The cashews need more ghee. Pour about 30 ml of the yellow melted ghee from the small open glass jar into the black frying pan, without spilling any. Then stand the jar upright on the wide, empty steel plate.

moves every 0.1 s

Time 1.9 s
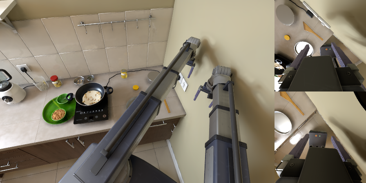C551 R598677369500600500583500445080e589615345 L580677429500600500583500445080e566615407

R500499499 L500499499
R499499498 L498499503501499499500
R499499497 L494499508503498498500
R498499495 L486498519505497497500
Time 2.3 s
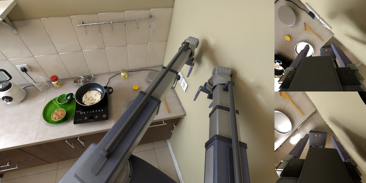C551 R598677368500600500583500445080e589615344 L578677431502600502584500446080e565615408

R497499492 L478497531508495495500
R495499488 L468496542512493493500
R494499485 L461493548515491492500
R493499482 L455491551516491492500
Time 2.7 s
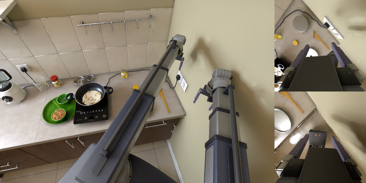C551 R596677363500600500583500445080e588615340 L565676449510597520590500456080e550615413

R493499479 L453488550516491493500
R492499476 L451486548517491493500
R491499473 L450484544517491494500
R490499471 L447482541516491495500
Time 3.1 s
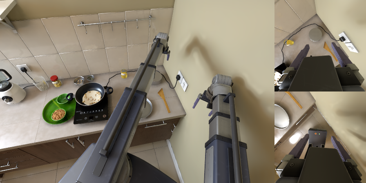C551 R592677353500600500583500445080e585615331 L544671469515589543594500467080e529615418

R490499470 L446480539516491495500
R490499470 L444478536517491495500
R490499470 L443477533517491496500
R490499470 L441475529516491497500
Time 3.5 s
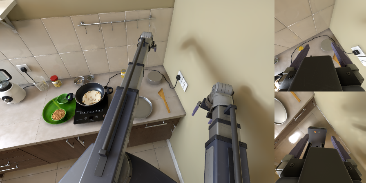C551 R588677341500600500583500445080e581615319 L521662484514576564598500480080e510615419

R490499471 L440474526516491498500
R491499472 L438472523517491498500
R492499474 L438471520517491498500
R493499478 L438470516516491499500
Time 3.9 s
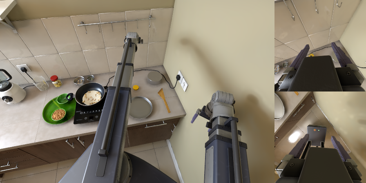C551 R585677330500600500583500445080e577615307 L495652493507559581600500492080e491615418

R494499481 L437470512516492499500
R495499485 L442471508515492500500
R496499487 L447473505514493500500
R498499491 L461478503511495500500
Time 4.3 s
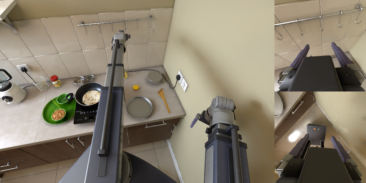C551 R582677324500600500583500445080e575615301 L472641497498542591600500502080e476615415

R499499494 L474485501507496500500
L487491500
R500499498 L496496499502499501500
L500498499
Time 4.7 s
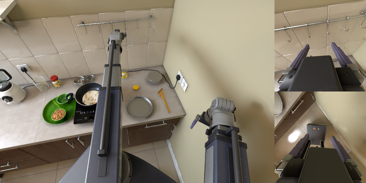C551 R582677323500600500583500445080e574615300 L467638497496537593600500505080e471615414

hold
hold
R501500500 L501500499500500500500
R501503500 L501502499
R501506499e500507500 L501505499e500507500
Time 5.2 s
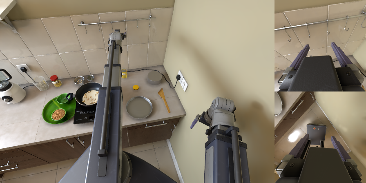C551 R582677323500600500583500445080e574614300 L467638497496537593600500505080e471614414

R500510499e500510499 L501509500e500510500
R500513499e500514500 L500513500e500514500
R500517500e500517500 L500516499e500517500
R501520500e500520500 L500519499e500520500
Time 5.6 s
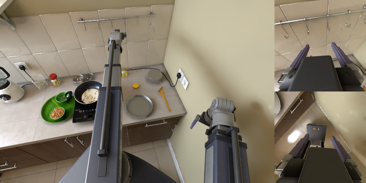C551 R582677323500600500583500445080e574613300 L467638497496537593600500505080e471613414

R501522499e500522500 L501522499e500522500
R501525499e500523499 L501525499e500523501
R500529499e500523500 L501528499e500523502
R500529500e500523500 L501528500e500523502
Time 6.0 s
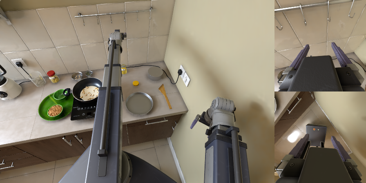C551 R582677323500600500583500445080e574613300 L467639497496539592600500505080e471613414

R500529500e500523500 L501526500e500523501
R501530499e500523500 L500525499e500523500
R501529499e500523499 L500524499e500523500
R501530499e500523500 L500525499e500523500
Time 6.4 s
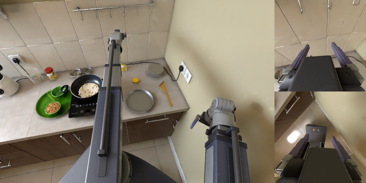C551 R582677323500600500583500445080e574613300 L467639497496539592600500505080e471613414

R500530500e500523500 L501525499e500523500
R500530499e500523500 L501525499e500523500
R500530499e500523500 L501525499e500523500
R501529499e500523500 L501524499e500523501
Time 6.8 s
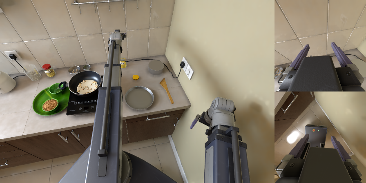C551 R582677323500600500583500445080e574613300 L467639497496539592600500505080e471613414

R501530500e500523500 L501525499e500523501
R501530500e500523500 L500525500e500523501
R500529499e500523500 L500524500e500523501
R500529499e500523500 L500524499e500523500
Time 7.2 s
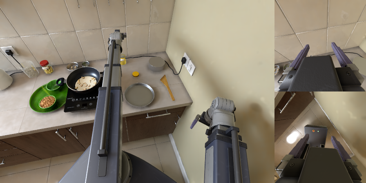C551 R582677323500600500583500445080e574613300 L467639497496539592600500505080e471613414

R500529499e500523500 L501524499e500523500
R501530500e500523500 L501525499e500523501
R501530500e500523500 L501526500e500523501
R501528500e500523500 L500524499e500523500
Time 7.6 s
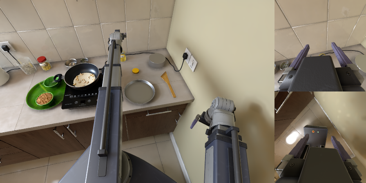C551 R582677323500600500583500445080e574613300 L467639497496539592600500505080e471613414

R500529499e500523500 L500523499e500523500
R500529499e500523499 L500524499e500523500
R500530499e500523500 L501526500e500523501
R500529500e500523500 L501525500e500523501
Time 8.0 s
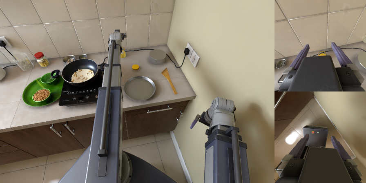C551 R582677323500600500583500445080e574613300 L467639497496539592600500505080e471613414

R501529500e500523500 L501524499e500523500
R501529499e500523500 L500524499e500523500
R501529499e500523500 L500525499e500523500
R500529499e500523500 L500525500e500523501
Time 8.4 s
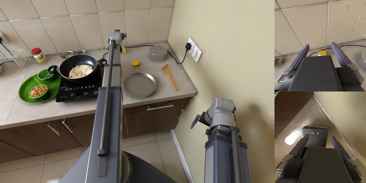C551 R582677323500600500583500445080e574613300 L467639497496539592600500505080e471613414

R500528500e500523500 L501524500e500523500
R500529500e500523500 L501524499e500523500
R500529500e500523500 L501525499e500523500
R500528499e500523500 L500524499e500523500
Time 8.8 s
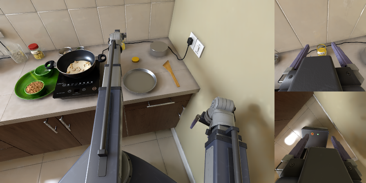C551 R582677323500600500583500445080e574613300 L467639497496539592600500505080e471613414

R501528499e500523500 L500524500e500523500
R501527499e500523500 L500522499e500523500
R501523500e500523500 L501519499e500523499
R500519500e500519500 L501515499e500519499
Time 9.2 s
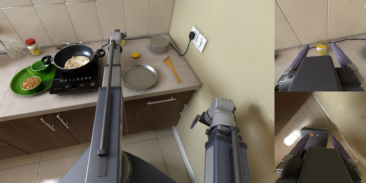C551 R582677323500600500583500445080e574613300 L467638497496538593600500505080e471613414

R500513500e500513500 L501511500e500513500
R500507499e500508500 L500507500e500508501
R500504499e500504500 L500503500e500504500
hold
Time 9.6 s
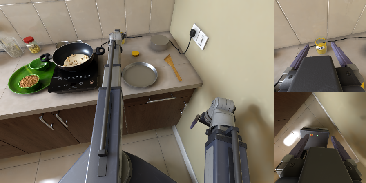C551 R582677323500600500583500445080e574614300 L467638497496537593600500505080e471614414

hold
hold
R501499500 L500504504498500500500
L500510509495500500500
L500519518490500499500
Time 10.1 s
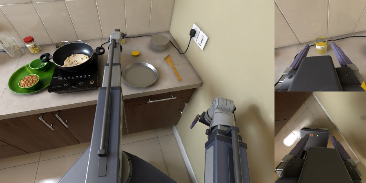C551 R582677323500600500583500445080e574615300 L467641500496542591600500505080e471615417

L500525524486500499500
L500528526484500499500
L500528524484500500500
L499526521485500500500
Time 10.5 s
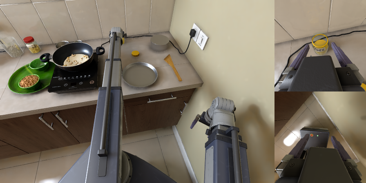C551 R582677323500600500583500445080e574615300 L466653510496561579600500505080e470615433

L499523518486500499500
L499518514488500499500
R500499499 L500514512490500499500
L500509508493500500500
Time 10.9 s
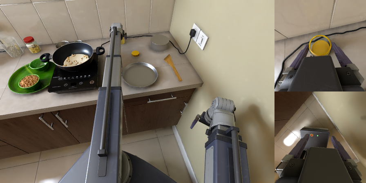C551 R582677323500600500583500445080e574615300 L466660516497573569600500505080e469615447

L500505504496500500500
L501501501498500500500
hold
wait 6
L501498499500500500460
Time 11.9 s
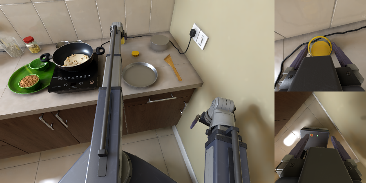C551 R582677323500600500583500445080e574615300 L466661517497574567600500505080e469615450

L501498499500500500460
L500498499500500500460
L500498499
L500498499500500500460
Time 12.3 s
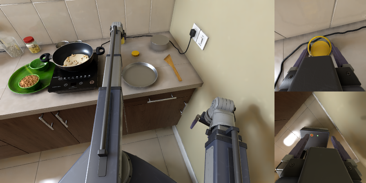C551 R582677323500600500583500445080e574615300 L466661517497574567600500505067e469615450

L501498499500500500490
L501498499500500500490
L500498499500500500490
hold
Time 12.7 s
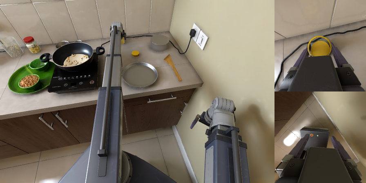C551 R582677323500600500583500445080e574615300 L466661517497574567600500505067e469615450

hold
hold
hold
hold
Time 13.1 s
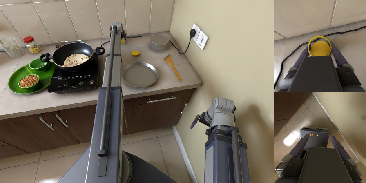C551 R582677323500600500583500445080e574615300 L466661517497574567600500505067e469615450

hold
R500496500e500496500 L501495499e501496500
R500490499e500490500 L501489499e501490500
R500482499e500483500 L501481499e501483500
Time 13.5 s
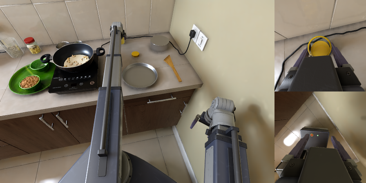C551 R582677323500600500583500445080e574615299 L466661517497574567600500505067e469615450

R501476499e500479500 L500475499e500479499
R501470499e500476500 L500469499e500476497
R501469499e500476500 L500468499e500476496
R500469499e500477500 L501469499e501477497
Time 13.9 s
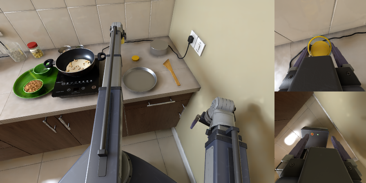C551 R582677323500600500583500445080e574616299 L466661517497573568600500505067e469616449

R500469500e500477500 L501470499e501477498
R500470500e500477500 L501471499e501477499
R501469499e500477500 L500471499e500477499
R501469499e500477499 L500471499e500477500
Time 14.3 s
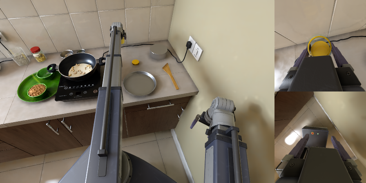C551 R582677323500600500583500445080e574616300 L466661517497573568600500505067e469616449

R500470499e500477500 L500472499e500477500
R500470499e500477500 L501472499e501477500
R500470499e500477500 L501471499e501477500
R501472499e500477500 L501473499e501477500
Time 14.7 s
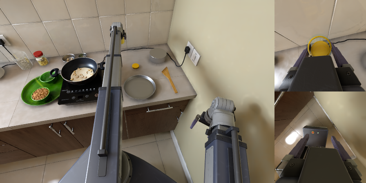C551 R582677323500600500583500445080e574616299 L466661517497573568600500505067e469616449

R501477499e500477500 L500478499e500477503
R501484499e500485500 L500486499e500485503
hold
hold
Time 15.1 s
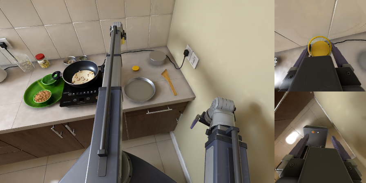C551 R582677323500600500583500445080e574614299 L466661517497574567600500505067e469614450

hold
L501498499
R500499499
L499498497500499500500
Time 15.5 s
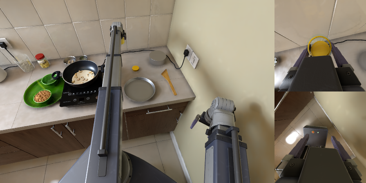C551 R582677323500600500583500445080e574615299 L466661517497574567600500505067e469615450

L495498494500498500500
L488498487500495500500
L478498479500491500500
L468498470500486500500
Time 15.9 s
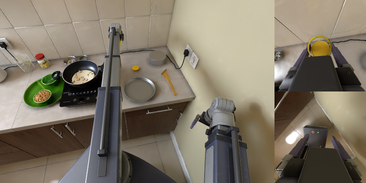C551 R582677323500600500583500445080e574615299 L459662511491574566599500514067e468615445

L458498460500482500500
L451498453500479500500
L448498450500477501500
L447498450500476501500
